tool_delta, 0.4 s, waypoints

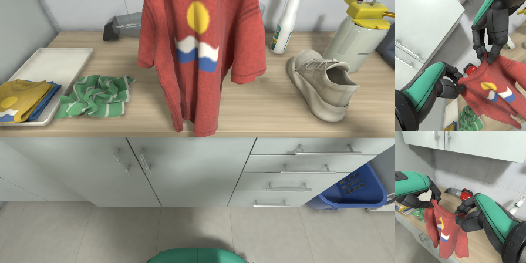R 55 68 317, -57 82 7, -21 -22 95, 0, tips 16 44 122, 24 57 125, 6 54 123, -11 43 56, -22 42 51. L -49 66 313, -9 90 44, -16 42 -89, 0, tips 17 -45 122, 23 -62 124, 6 -55 126, -10 -43 56, -22 -42 51. Base. Head 0 46. Camera 1292, 0 80 60, 100 0 0

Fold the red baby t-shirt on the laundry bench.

R486528509500496500501t501512495i498491497m500496498r500500500l500500500 L497476521498508500500t500486494i499505498m500510495r500500500l500500500 B500500500
